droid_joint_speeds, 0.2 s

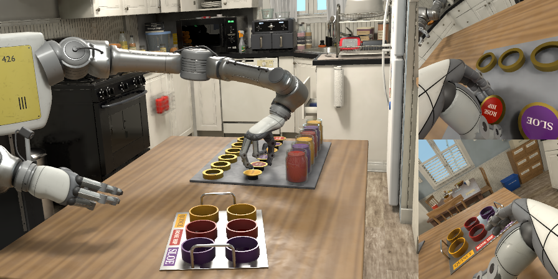R joints 51 38 -68 107 21 -27 115, 623 99 118, -13 87 -47, 99 14 0, 75, tips 11 6 134, 26 96 135, 6 97 135, -11 44 71. L joints 32 79 -34 64 121 -97 -109, 481 633 33, 0 -3 -100, 15 99 -3, 49, tips 13 -17 134, 26 -83 136, 6 -83 135, -11 -44 71. Torso joints 751. Base. Camera 1614 -246 484, -82 51 -25, 54 84 -6

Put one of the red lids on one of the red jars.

[-0.05, -0.03, 0.00, -0.06, -0.03, 0.05, -0.04, 0.28, 0.000, 0.000, 0.000, 0.000, 0.000, 0.000, 0.000, 0.000, 0.000, 0.000, 0.000, 0.000, 0.02, 0.03, 0.02, 0.03, 0.02, -0.03, 0.04, 0.55, -0.003, -0.010, 0.000, 0.000, -0.008, 0.000, 0.000, -0.008, 0.000, 0.000, -0.004, -0.013, 0.000, 0.000, 0.000, 0.00]
